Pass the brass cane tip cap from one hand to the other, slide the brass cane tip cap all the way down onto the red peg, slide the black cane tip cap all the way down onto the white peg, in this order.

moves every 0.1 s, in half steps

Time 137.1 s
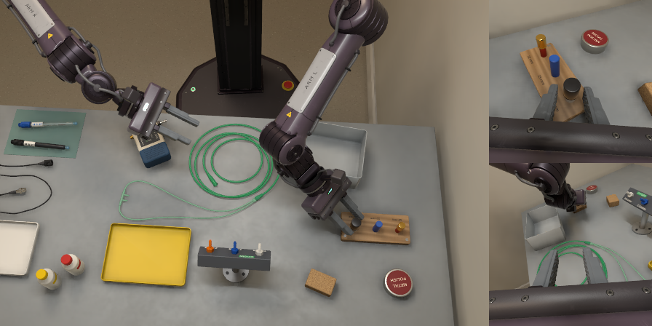C565 R468746382586542471462517409034e364706465 L558780340565557450439500420035e552695420

hold
L500494504
L497488507
L493474510
L490460511
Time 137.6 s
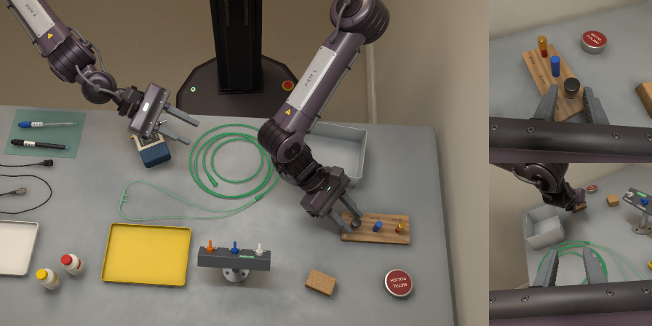C565 R467746382586542472462517409034e364706465 L556777341565557450439500421035e552693420

L487444514
L482432518
L480420519
L480416519e485432504
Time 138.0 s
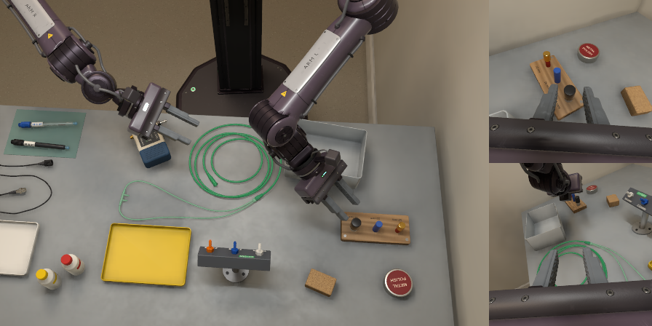C565 R467746382586542472462517409034e364706465 L552762344565557450439500421035e555684420

L482422518e471422506
L485432517e471430510
L489452514e476454508
L494470508e484474506
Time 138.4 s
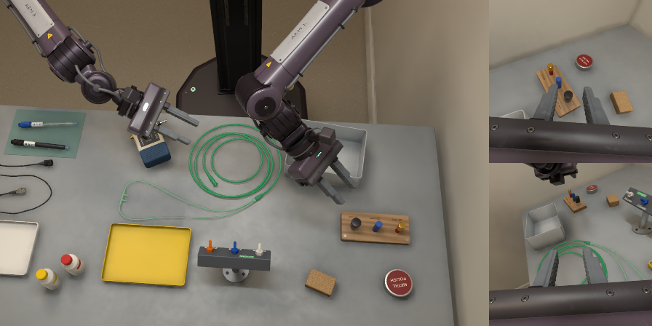C565 R467746382586542472462517409034e364706465 L548748347565557450439500421035e550668422

L500488504e490492502
L501496503
hold
hold
